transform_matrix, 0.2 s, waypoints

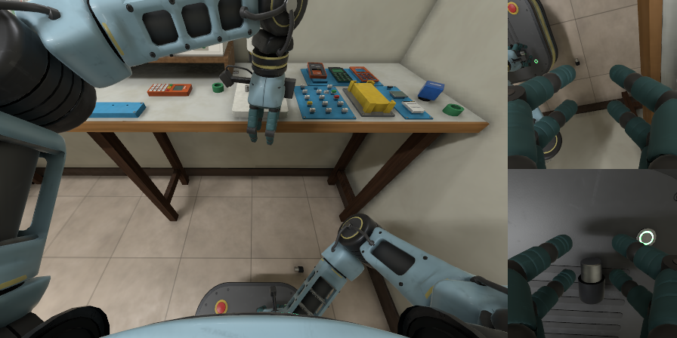R 118 -64 284, 18 2 -98, 7 -100 0, 33, tips 18 -25 131, 19 25 131, -19 24 131, -19 -24 131. L 451 -24 815, 1 2 -100, 97 -23 0, 28, tips 19 22 131, 19 -22 131, -19 -22 131, -19 23 131. Base. Head 0 50. Camera 129 0 1064, 64 0 -77, 0 -100 0
right matrix: 0.982 0.067 0.175 0.118 0.065 -0.998 0.016 -0.064 0.176 -0.004 -0.984 0.284; gripper: 0.033; thumb: 0.018 -0.025 0.131; index: 0.019 0.025 0.131; middle: -0.019 0.024 0.131; ring: -0.019 -0.024 0.131
left matrix: 0.226 0.974 0.009 0.451 0.974 -0.226 0.019 -0.024 0.021 0.005 -1.000 0.815; gripper: 0.028; thumb: 0.019 0.022 0.131; index: 0.019 -0.022 0.131; middle: -0.019 -0.022 0.131; ring: -0.019 0.023 0.131
base: 0.000 0.000 0.000
head: -0.001 0.872

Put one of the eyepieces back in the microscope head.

right matrix: 0.982 0.067 0.175 0.118 0.065 -0.998 0.016 -0.064 0.176 -0.005 -0.984 0.279; gripper: 0.036; thumb: 0.018 -0.026 0.131; index: 0.019 0.027 0.131; middle: -0.019 0.026 0.132; ring: -0.019 -0.026 0.131
left matrix: 0.226 0.974 0.009 0.451 0.974 -0.226 0.020 -0.024 0.022 0.004 -1.000 0.816; middle: -0.019 -0.023 0.131
head: -0.003 0.871
